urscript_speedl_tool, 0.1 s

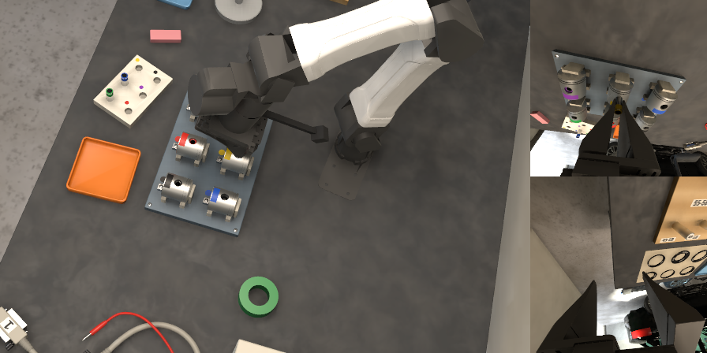R 289 1078 1333, -42 91 -4, -7 -8 -99, 75. L 121 1133 587, -25 97 5, -25 -1 -97, 11. Camera 1205, 13 89 43, 99 -14 0

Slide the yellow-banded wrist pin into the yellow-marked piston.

speedl(in_tool([0.000, 0.000, 0.000, 0.00, 0.00, 0.00]), a=5) # right
rq_move(0) # right
speedl(in_tool([0.004, -0.002, 0.006, 0.00, 0.00, 0.00]), a=5) # left
rq_move(170) # left
